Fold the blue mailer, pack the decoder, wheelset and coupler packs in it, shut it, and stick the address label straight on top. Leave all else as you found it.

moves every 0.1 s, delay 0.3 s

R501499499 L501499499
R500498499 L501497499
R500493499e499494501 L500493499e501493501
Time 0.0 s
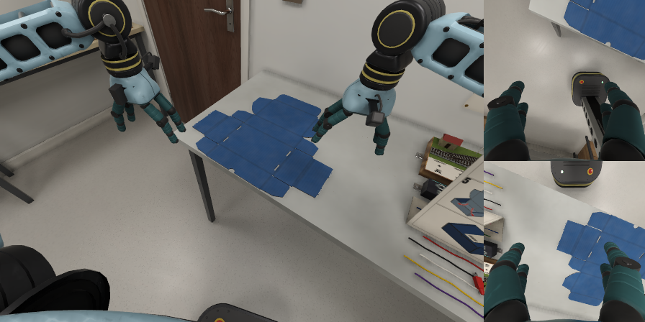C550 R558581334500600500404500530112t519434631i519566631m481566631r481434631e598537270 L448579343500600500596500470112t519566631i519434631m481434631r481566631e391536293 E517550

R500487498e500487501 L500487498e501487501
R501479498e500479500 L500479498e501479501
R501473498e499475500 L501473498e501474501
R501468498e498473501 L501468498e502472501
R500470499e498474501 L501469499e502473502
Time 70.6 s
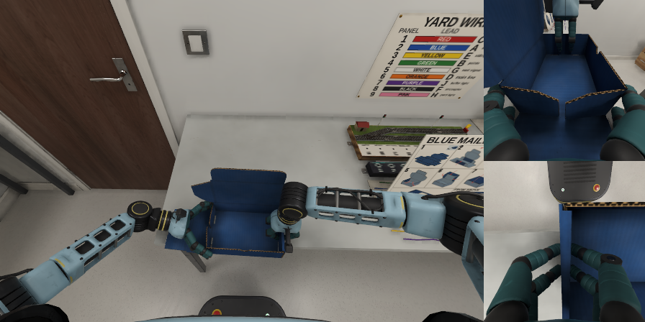C553 R531668305501600499400501507004t518492628i519511627m481511627r481492628e597585279 L477666308593537496496500400112t519582621i519414619m481418621r481580622e400604250 E501553

Rt500497500i500503500m500503500r500497500
Rt500495500i500505500m500505500r500496500
Rt500490502i500509502m500509502r500490502
Rt500488502r500488502
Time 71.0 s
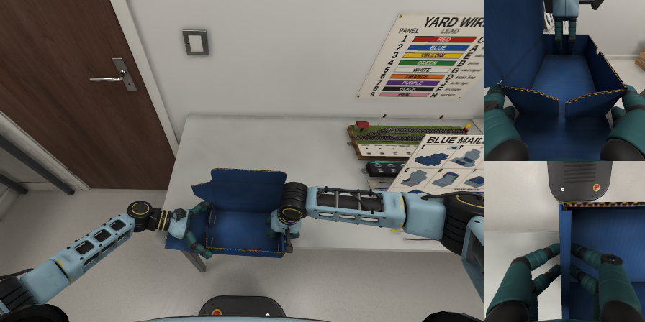C553 R530668305500600500400500507007t518490628i519513628m481513628r481490628e597585279 L477666308593537496496500400112t519582621i519414619m481418621r481580622e400604251 E501553

Rt500492502i500505502m500505502
R500496499501500500500t500495501i500504502m500505502r500494501
R498476499504500500500i500503502
R498456499505500500500t500498501i500503501m500504501r500498501
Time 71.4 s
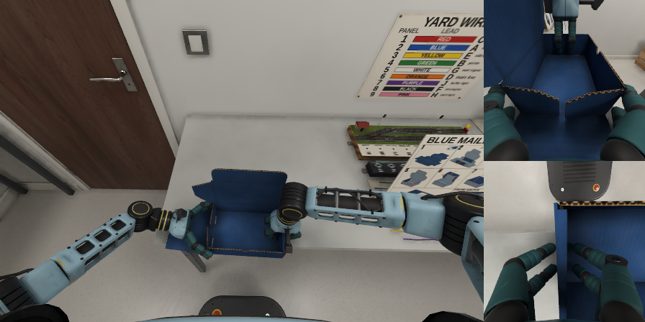C553 R530668305500600500400500506026t518479630i519521629m481520629r481480630e597585279 L477666308593538496496500400112t519582621i519415619m481418621r481580622e400604250 E501553

R507451499502500500500i500502500
R517462498497500500500t500499500
R518478499i500501500
hold
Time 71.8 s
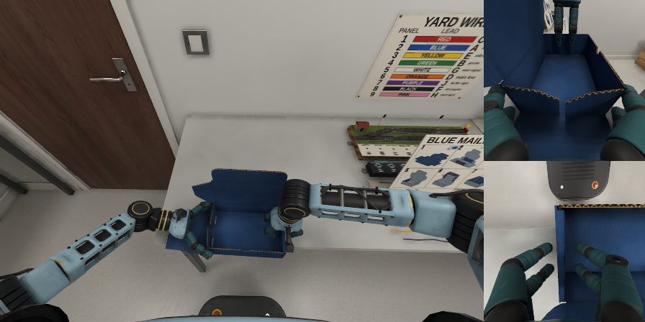C553 R530659305500600504400500506033t518475631i519524631m481525631r481475631e598583279 L477666308593538496496500400112t519582621i519415619m481418621r481580622e400604250 E501553

hold
hold
hold
R505504498
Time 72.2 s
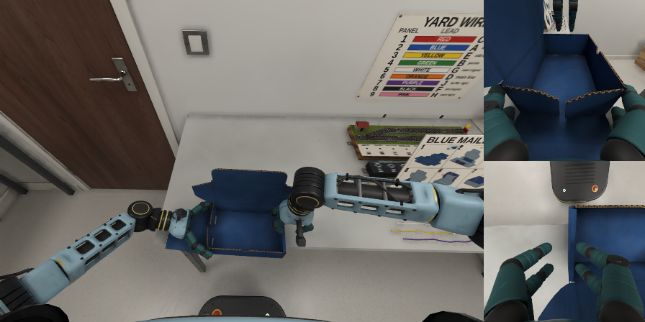C553 R534651305500600501400500506034t518475631i519525631m481525631r481475631e603578278 L477666308593538496496500400112t519582621i519415619m481418621r481580622e400604251 E501553

R508508497500501500500
R507509497
R502508498
R502512499
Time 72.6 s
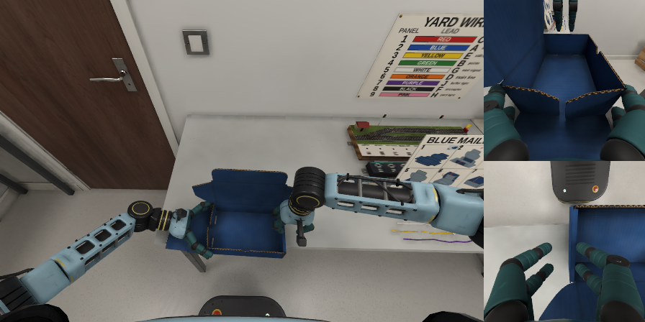C553 R535652305500600500400500506034t518475631i519525631m481525631r481475631e604578277 L477666308593538496496500400112t519582621i519415619m481418621r481580622e400604251 E501553

R502514499t500498500i500503500m500502500r500498500
R492499499m500504501
R476481500t500494500i500510501m500509501r500494500e484499517
R455477500t500494500i500512502m500511501r500494500e467503528
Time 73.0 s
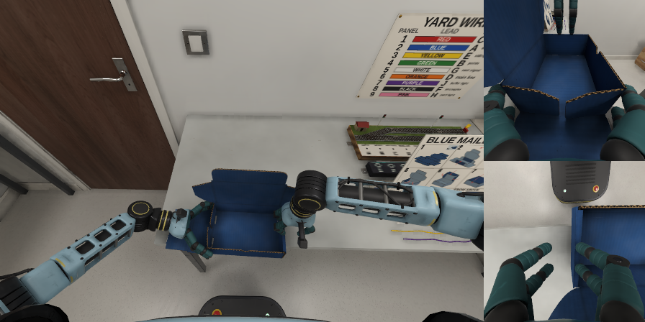C553 R536655305499600500400499507033t518474631i519524630m481524630r481475631e604579277 L477666308593538496496500400112t519582621i519415619m481418621r481580622e400604251 E501553

R441484500500500499500t500495500i500507501m500507500r500494500
R437506499t500493500i500507500m500507500r500492500
R444524499
R466544499t500491500i500508500m500508500r500490500
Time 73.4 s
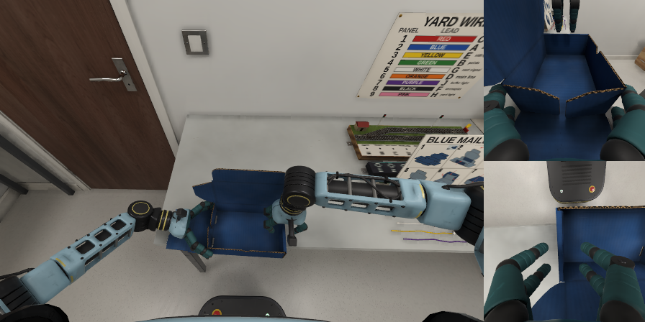C553 R527650305500600500400500507048t518468631i519533631m481533631r481470631e600579280 L477666308593538496496500400112t519581621i519416620m481418621r481580622e400604251 E501553

R488554499t500493500
R502543499m500505500
R505524498
hold
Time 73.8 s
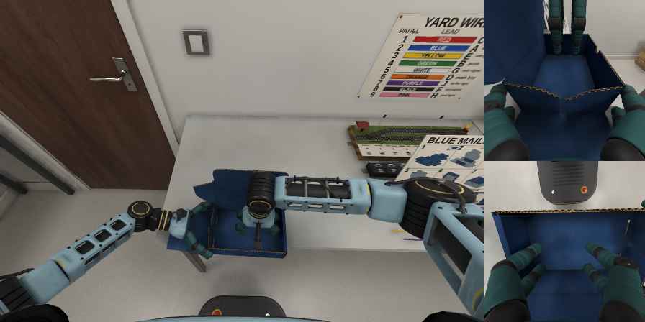C553 R510659305501600499400501508063t518460631i519540631m481540631r481461631e583586287 L477666308593538496496500400112t519581621i519416620m481418621r481580622e401604250 E501553

hold
hold
hold
hold
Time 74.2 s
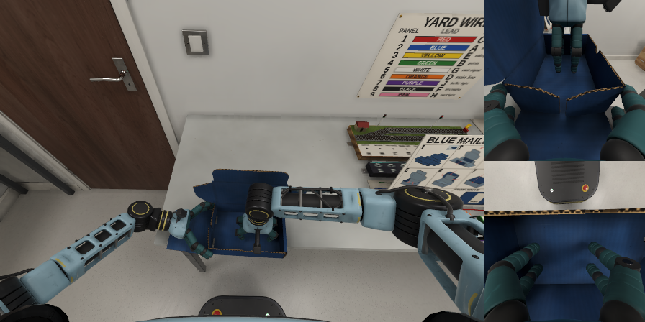C553 R511668305500600500400500507069t518457631i519542631m481543631r481457631e581590285 L477666308593538496496500400112t519581621i519416620m481418621r481580622e400604251 E501553

Lt500501500r500503499
R501499500 Lr500501500
Lr500499501
Lr500501499
Lr500501499
hold
R501500499 Li500502501
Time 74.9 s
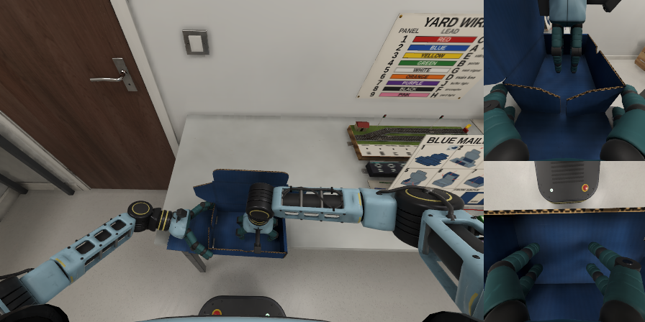C553 R511668305500600500400500507069t518457631i519542631m481543631r481457631e581590285 L477666308593538496496500400112t519582621i519417620m481418621r481581622e400604251 E501553

hold
R502505499 Li500501501
R503514499 Lt500502499i500499499m500498499r500502499
R503517498500499500500 L505500500500501500500t500504498i500497498m500496498r500504498
L513500503500503500500t500504498i500496498m500496498
R502507499500498500500i500501500 L515501502m500497498r500503498
R502507499500496500500 L509500497500499501500
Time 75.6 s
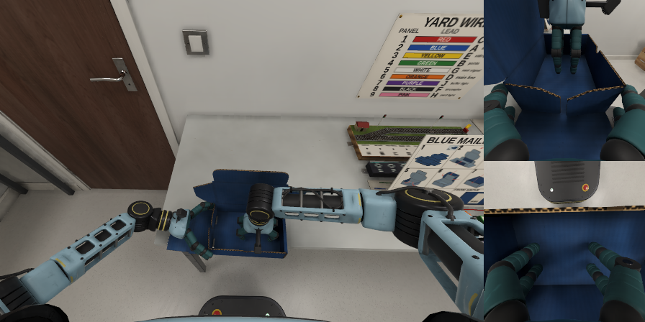C553 R511670305500600500400500508069t518457631i519542631m481543631r481457631e581590285 L477666308593538496496500400112t519583621i519417621m481418621r481582621e400604251 E501553

R502507499500495500500 L504500492500496501500t500499500i500501501r500499500
L502500489500495501500t500496503i500507505m500504503r500495504
Ri500502500 L502500491t500495503i500511507m500506504r500493504
Rm500502500r500501500 L502500494500498500500t500497502i500511507r500494504
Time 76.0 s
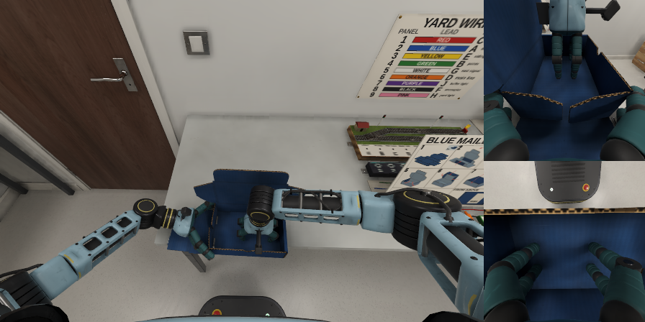C553 R512671306500600500400500506069t519457631i519542631m481542631r481456631e581591285 L480667309593537494493500400112t519589617i519412617m481414619r481586619e403606253 E501553

hold
Lt500499501
Rt500501501r500502501 Lt500500501i500507505m500499500r500501500
Ri500502501 Lt500501500i500505504m500498499r500502499
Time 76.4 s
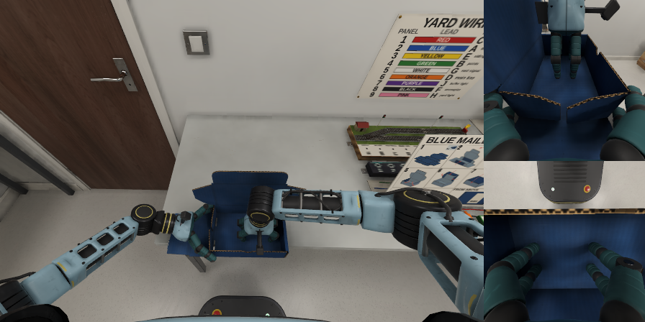C553 R512671305500600500400500502070t519457631i519542631m481542631r481456631e581591286 L480667307593538498498500400112t519586619i519412618m481418622r481580622e401605250 E501553

Rm500502501 L500499498t500501499i500504503m500497498r500504498
Ri500502501 L486498504500501503500t500501499r500503498
L471497507500501505500t500498502i500508505m500502501r500498501
L465495493500501505500t500496502i500508505m500504502r500496502
L470492473500500504500t500496503i500507504m500506503r500495503e471478480
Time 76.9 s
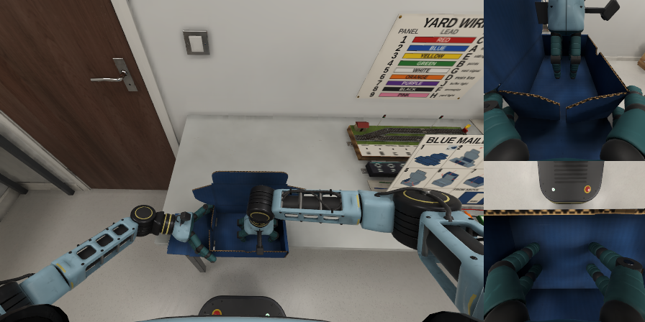C553 R512671305500600500400500502069t519457631i519543631m481543631r481457631e581591286 L480667306593537499498500400112t519588618i519411617m481416621r481582622e401605249 E501553

Rt499499500 L483482468t500501499i500495497m500496497r500506496e469474477
L493469475t500502498i500494496
L499459486i500494496
L501468494
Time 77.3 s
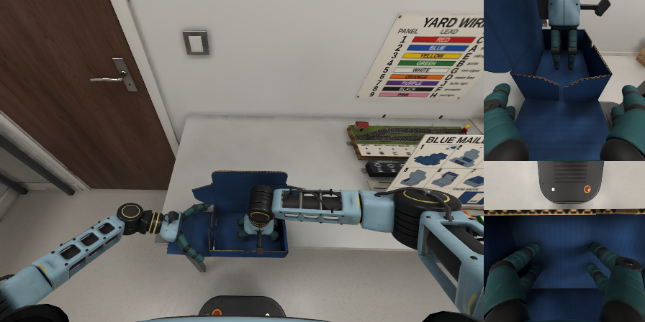C553 R512671305500600500400500502069t519458631i519543631m481543631r481457631e581591286 L470665304591542498498500400112t519585620i519420623m481419622r481580623e394600247 E501553

Ri500502500m500502500 L502482498r500501499
hold
Rr500502500
Rt500499500
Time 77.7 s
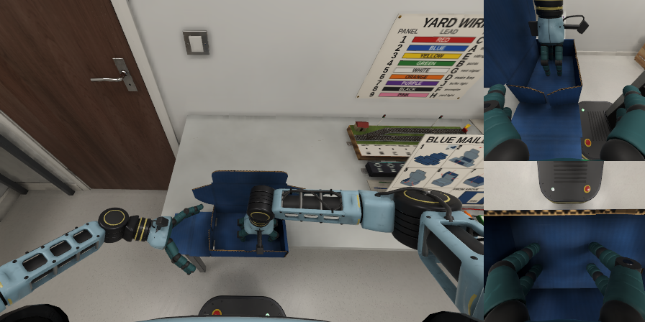C553 R512671306500600500400500502070t518457631i519543631m481543631r481457631e581591286 L467654298590544499498500400112t519585619i519414619m481414619r481586619e385591242 E501553

R501500500 L501500500500500500500
hold
hold
Rr500501500
hold
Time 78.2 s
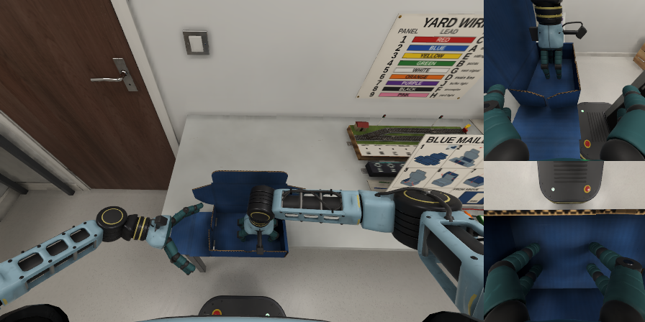C553 R512671305500600500400500502070t518457631i519543631m481543631r481457631e581591286 L468653297590543498498500400112t519585619i519414619m481413618r481587618e385590242 E501553

R500502499 L500497498
R501505499m500499500 L500491498
R502507499t500501500i500500499r500500499 L502484504500501499500
Rr500499500 L504482521
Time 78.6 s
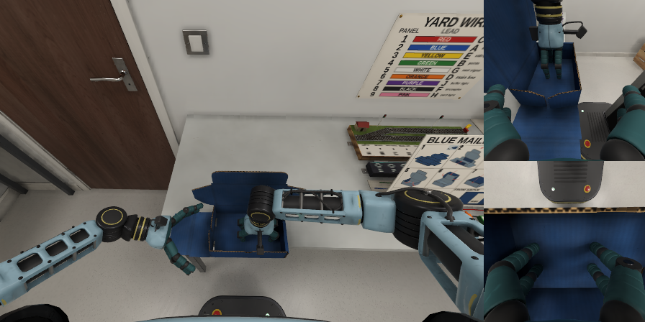C553 R512671305500600500400500502072t518456631i519544631m481544631r481458631e581591285 L468653297590543498498500400112t519585619i519414619m481413618r481587618e384590241 E501553

Rr500499500 L501487525t501500500i500501501m500501501r500499501
Ri500499500m500498500 L489503504501500501500t501500500
L479514481504502503500t500499501i500501501m500502502r500498502
R502507499 L476516477508505508500t499496503i500505503m500506504r500494504
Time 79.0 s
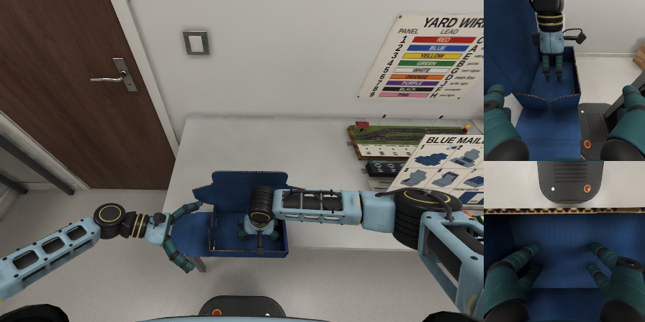C553 R512671306500600500400500502072t518456631i519544631m481544631r481458631e581591285 L468649299590543497497500400112t519585619i519414619m481413618r481587618e384589243 E501553

Ri500499501 L479511487512508512500t499492505i500510506m500511507r500489507
Rr500499501 L483507497515510515500t500499500i500500499m500500499r500500499
Rt501502501i500499501m500497501 L486506500516511515500t500499500i500501500m500501500r500499500
L487505500515510515500t500501499i500498498m500498498r500502498
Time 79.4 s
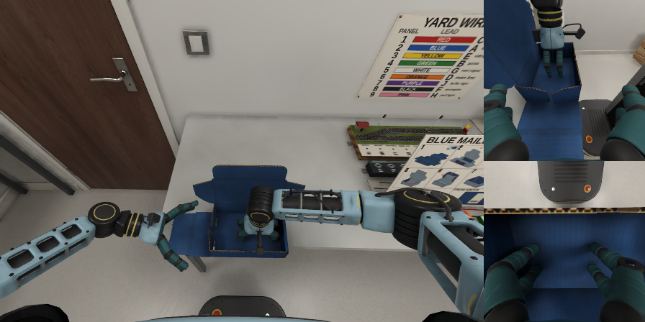C553 R512671306500600500400500502072t518456631i519544630m481544631r481457631e581591285 L463651298589545497495504400112t519584620i519416621m481416620r481584620e383587242 E501553

L487504500515510515500i500501500m500501500r500499500
Ri500499501 L487504500515510515500t500499500
Rt500503500 L488504500515510515500t500498501i500502501m500504502r500496502
L489504499515510515500t500495503i500507504m500508505r500492505
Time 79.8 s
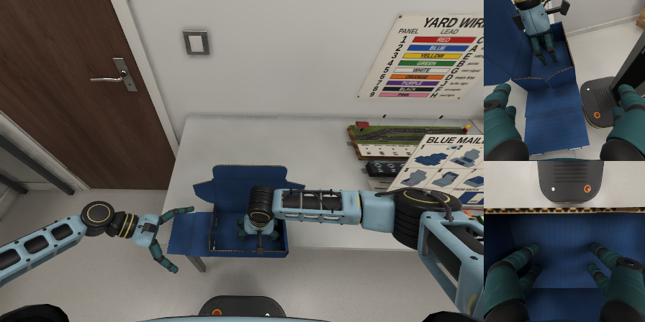C553 R512671306500600500400500502071t519456631i519544631m481544631r481457631e581591285 L457654297580560497481520404112t519581622i519420622m481419622r481581622e380582242 E501553

Ri500496500m500496500r500503500 L489505499515510515500t500501500i500500501m500501500r500499500
Rt500506500i500490500m500490500r500509500 L489505498514510515500t500496503i500507504m500507504r500493504
Ri500491500m500491500 L489505497514510515500t500501500i500499500m500499500r500501500
Rt500505500i500492500m500492500r500507500 L489505496515510515500t500495502i500507503m500507504r500493504
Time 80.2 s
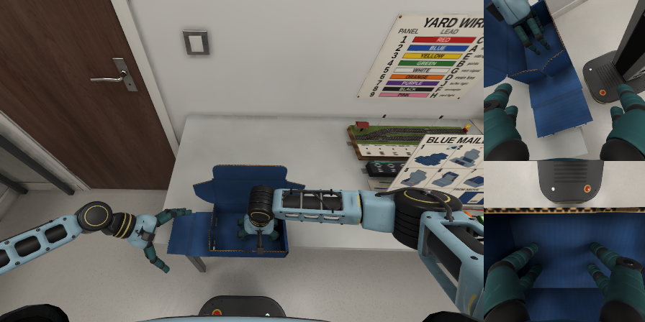C553 R512671306500600500400500502071t519456631i519544631m481544631r481457631e581591285 L452656297568574501466532412112t518578623i519422623m481423624r481577624e377576243 E501553

Rt500503500i500495500m500496500r500505500 L490506496515509515500t500499500i500499500m500499499r500501499
Rt500502500i500497500m500498500r500503500 L491506495515509515500t500495502i500506503m500504502r500496502
Rt500501500i500498500m500499500r500501500 L491506494515509515500t500502499i500498499m500498499r500502499
Ri500499500 L492506493515510515500t500498502i500506503m500507504r500493504
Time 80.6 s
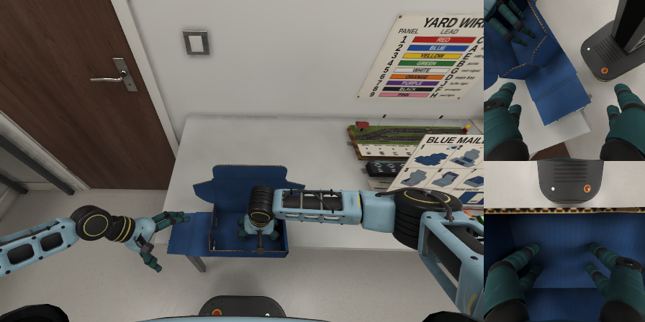C553 R512671306500600500400500502068t519458631i519542631m481541631r481458631e581591285 L447658297554584507449539423112t518577625i519425625m481426626r481574626e375572243 E501553

Rm500500501 L492507492515510516500i500500501m500500501r500500501
Rt500500501i500500501r500500501 L492507491514510516500r500501500
L494506493513508514500t500497501i500505502m500504502r500496502
Rm500501500 L496503496t500500501i500499499m500499499r500502499
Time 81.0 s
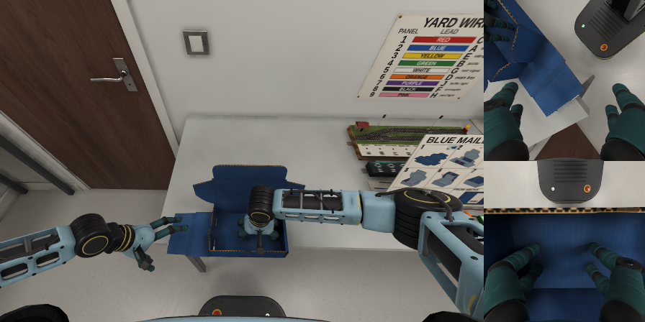C553 R512671306500600500400500502067t519458631i519541631m481541631r481459631e581591285 L443660295541590518434542437112t519575625i519427627m481428627r481572627e374569242 E501553

L499501498504502504500
Rr500499500 Lt500501500i500497499
hold
Ri500501500 Lm500499500
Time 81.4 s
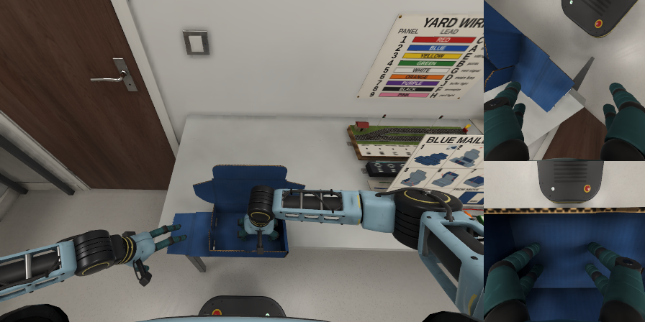C553 R512671306500600500400500502067t519458631i519541631m481541631r481459631e581591286 L441663293529592528422539451112t518572627i519431629m481431629r481570629e374569241 E501553

L501500500t500499501i500501501m500501501r500499501
L499502497504503504500m500501501
L496505494509506509500t500498501i500502501m500502501r500498501
L495507491513508513500r500498501
L494508489515509515500t500497501i500503501m500502501r500497501
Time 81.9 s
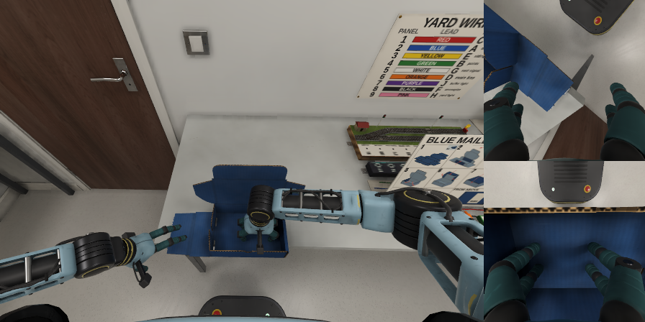C553 R512671306500600500400500502067t519458631i519541631m481541631r481459631e581591286 L440663293528592529422539451112t518573628i519428628m481428627r481573627e374569240 E501553

L494508488515509515500i500502501r500498501
L494509488515509515500t500498501i500503501m500502501r500497501
L494509489516508515500t500497501i500504501m500503501r500496501
L494510489516508516500t500498501i500501501m500501501r500499501
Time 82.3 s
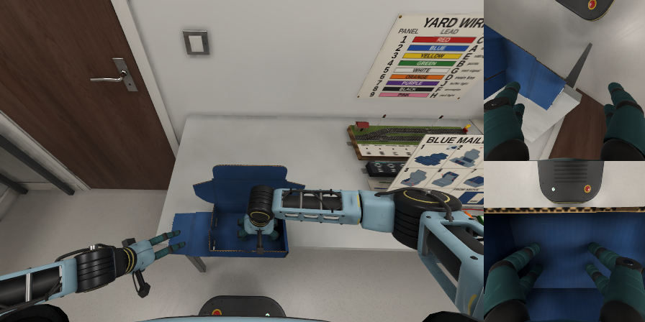C553 R512671306500600500400500502067t519458631i519541631m481541631r481459631e581591286 L438665290519590538414534463112t518570629i519430629m481429628r481571629e375570238 E501553

L494510489516508516500t500495502i500505502m500506502r500495502
L494511488516508515500t500492503i500511504m500511504r500490504
L494512489517508515500t500494502i500509503m500509503r500491503e511517482
L494514489517508515500t500500501i500501501m500502501r500498501
